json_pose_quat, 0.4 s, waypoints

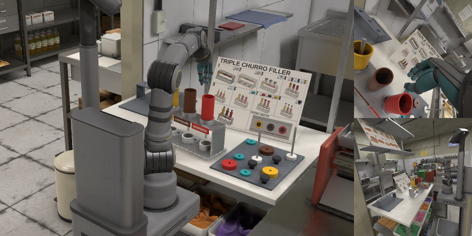R 473 105 276, 0 1 -100, 100 7 0, 16, tips 13 25 104, 20 54 105, 5 54 105. Base. Camera -981 -808 890, 74 53 -41, 59 -81 3
{"arm": {"position": [0.473, 0.105, 0.276], "rotation": [0.002, -0.681, -0.732, -0.003], "gripper": 0.016, "thumb": [0.013, 0.025, 0.104], "index": [0.020, 0.054, 0.105], "middle": [0.005, 0.054, 0.105]}, "base": [0.000, 0.000, 0.000]}

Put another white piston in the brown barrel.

{"arm": {"position": [0.485, -0.061, 0.241], "rotation": [0.003, -0.728, -0.686, -0.002], "gripper": 0.015, "index": [0.020, 0.053, 0.105]}}
